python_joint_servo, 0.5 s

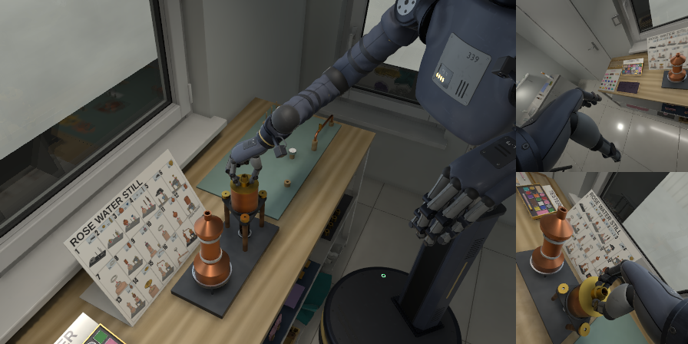R joints 21 30 -38 102 5 -78 58, 540 -205 255, 2 1 -100, 95 -30 1, 22, tips 16 27 124, 24 64 126, 6 64 125, -10 43 56, -22 41 51. L joints 48 79 -10 129 83 -98 40, 410 351 639, 0 0 -100, -100 0 0, 96, tips 15 12 123, 21 -106 124, 4 -106 125, -13 -107 122, -28 -104 102. Torso joints 921. Base. Camera 810 645 1077, -26 -70 -66, -94 33 2
right.servo_j([0.362, 0.517, -0.665, 1.788, 0.083, -1.370, 1.014])
right.gripper.move(0.022)
right.move_thumb(0.016, 0.027, 0.124)
right.move_index(0.024, 0.064, 0.126)
right.move_middle(0.006, 0.064, 0.125)
right.move_ring(-0.010, 0.043, 0.056)
right.move_little(-0.022, 0.041, 0.051)
left.servo_j([0.845, 1.375, -0.169, 2.243, 1.443, -1.718, 0.703])
left.gripper.move(0.096)
left.move_thumb(0.015, 0.012, 0.123)
left.move_index(0.021, -0.106, 0.124)
left.move_middle(0.004, -0.106, 0.125)
left.move_ring(-0.013, -0.107, 0.122)
left.move_little(-0.028, -0.104, 0.102)
torso.move(0.921)
base.move(0.000, 0.000, 0.000)

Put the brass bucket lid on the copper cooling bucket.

right.servo_j([0.359, 0.516, -0.666, 1.781, 0.079, -1.362, 1.016])
right.gripper.move(0.030)
right.move_thumb(0.015, 0.023, 0.124)
right.move_index(0.024, 0.068, 0.126)
right.move_middle(0.006, 0.069, 0.125)
right.move_ring(-0.011, 0.042, 0.056)
left.servo_j([0.849, 1.373, -0.171, 2.242, 1.441, -1.720, 0.703])
